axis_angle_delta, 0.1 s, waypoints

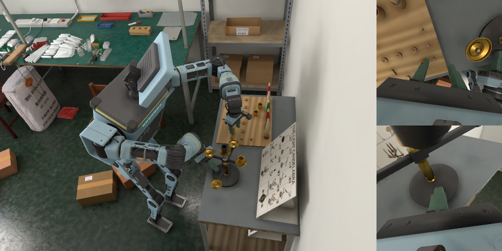R 463 47 32, 81 -24 -54, -29 -96 -1, 0. L 473 273 136, 0 0 -100, -24 -97 0, 49. Base. Camera 950 -772 1445, -41 54 -73, 86 49 -12

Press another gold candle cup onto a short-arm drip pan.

right position: 0.0 0.0 -0.2; rotation: 0.01 0.73 -0.69 0.1
left position: -3.6 5.5 -4.4; rotation: 0.00 0.00 -1.00 4.0
base: 0.0 0.0 0.0
